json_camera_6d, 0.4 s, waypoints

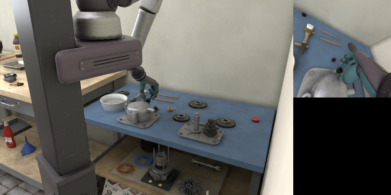R 9 2 1254, 2 92 38, 79 -24 56, 28, tips 15 25 125, 23 68 125, 6 68 125, -10 40 66, -22 39 59. Base. Camera 572, -1 -92 -38
{"arm": {"position": [0.009, 0.002, 1.254], "rotation": [-0.607, -0.294, 0.738, 0.794, -0.244, 0.556], "gripper": 0.028, "thumb": [0.015, 0.025, 0.125], "index": [0.023, 0.068, 0.125], "middle": [0.006, 0.068, 0.125], "ring": [-0.010, 0.040, 0.066], "little": [-0.022, 0.039, 0.059]}, "base": [0.000, 0.000, 0.000]}

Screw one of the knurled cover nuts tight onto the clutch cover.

{"arm": {"position": [0.008, 0.002, 1.253], "rotation": [-0.999, 0.026, -0.028, -0.036, -0.387, 0.921], "gripper": 0.027, "thumb": [0.015, 0.025, 0.125], "index": [0.023, 0.068, 0.125], "middle": [0.006, 0.067, 0.125], "ring": [-0.010, 0.040, 0.066], "little": [-0.021, 0.040, 0.059]}, "base": [0.000, 0.000, 0.000]}
